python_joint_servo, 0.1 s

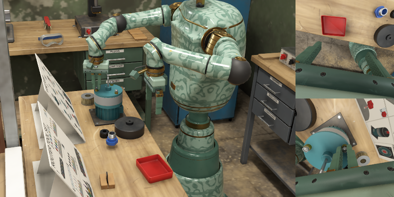R joints 87 10 -87 74 117 -109 25, 512 -24 163, 0 0 -100, 96 -28 0, 12. L joints 111 79 -99 119 136 -118 79, 373 383 263, 0 0 -100, 0 -100 0, 110. Torso joints 399. Base. Camera 822 1706 979, -27 -85 -45, -96 29 4
right.servo_j([1.515, 0.179, -1.521, 1.293, 2.046, -1.898, 0.431])
right.gripper.move(0.012)
left.servo_j([1.945, 1.376, -1.722, 2.069, 2.382, -2.058, 1.387])
left.gripper.move(0.110)
torso.move(0.399)
base.move(0.000, 0.000, 0.000)

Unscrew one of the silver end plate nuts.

right.servo_j([1.474, 0.177, -1.455, 1.294, 2.022, -1.962, 0.001])
right.gripper.move(0.000)
left.servo_j([1.945, 1.376, -1.722, 2.070, 2.381, -2.058, 1.388])
